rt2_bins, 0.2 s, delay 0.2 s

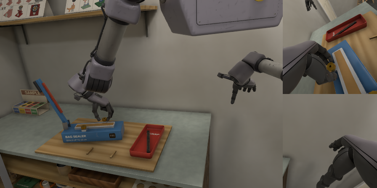R 304 -284 172, 33 -8 -94, 55 -79 26, 96, tips 15 -12 123, 26 105 124, 5 106 125, -16 106 122, -40 102 103. L 440 376 101, 0 2 -100, 13 99 2, 32, tips 15 -23 125, 23 -71 125, 5 -70 125, -12 -41 58, -27 -39 53. Base. Camera -562 318 570, 93 -14 -34, -18 -98 -9

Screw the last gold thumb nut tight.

0 128 128 128 128 128 128 0 128 128 128 128 128 128 128 128 128 128 128 128 128 128 128 128 128 128 129 128 211 169 128 128 128 128 128 128 128 128 128 128 128 129 128 128 129 128 128 128
